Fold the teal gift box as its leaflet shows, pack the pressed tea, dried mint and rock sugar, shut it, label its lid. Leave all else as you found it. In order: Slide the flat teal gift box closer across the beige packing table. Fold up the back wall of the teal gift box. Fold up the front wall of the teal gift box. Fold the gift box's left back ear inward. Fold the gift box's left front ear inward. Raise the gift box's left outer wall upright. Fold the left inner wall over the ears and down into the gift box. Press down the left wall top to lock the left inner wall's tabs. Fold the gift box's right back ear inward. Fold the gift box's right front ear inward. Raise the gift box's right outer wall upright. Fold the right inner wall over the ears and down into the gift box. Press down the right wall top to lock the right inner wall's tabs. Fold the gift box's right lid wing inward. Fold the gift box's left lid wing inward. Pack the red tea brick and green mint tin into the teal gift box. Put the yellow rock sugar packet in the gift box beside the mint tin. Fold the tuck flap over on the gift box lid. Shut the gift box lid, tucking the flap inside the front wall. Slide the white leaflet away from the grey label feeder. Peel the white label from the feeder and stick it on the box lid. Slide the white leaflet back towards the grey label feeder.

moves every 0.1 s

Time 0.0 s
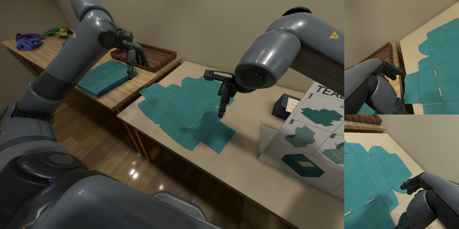C549 R547572328500600500535500594096t517487622i529606624m506607625r482607621e615542261 L465561366500600500465500406096t517513622i529394623m506393625r482393621e395566302 E520549

hold
E490499
E466497
E433495
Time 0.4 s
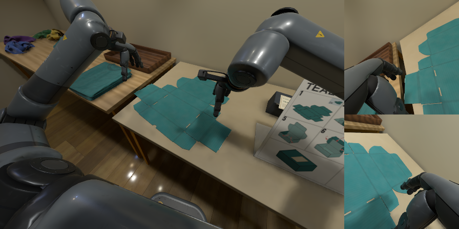C549 R540572331500600500528500596096t517487622i529606624m506607625r482607621e612542269 L455562363500600500472500404096t517513622i529394623m506393625r482393621e391567294 E516548

E400493
E377491
E368490
E377490
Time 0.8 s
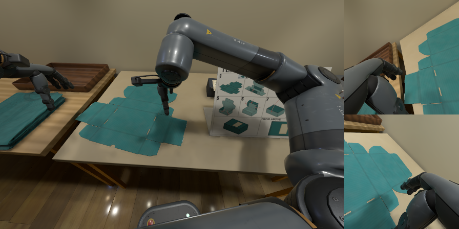C547 R486573337500600500478500598096t517487622i529606624m506607625r482607621e579543318 L396562324500600500522500402096t517513622i529394623m506393625r482393621e373567232 E487546

E400492
E435495
hold
hold
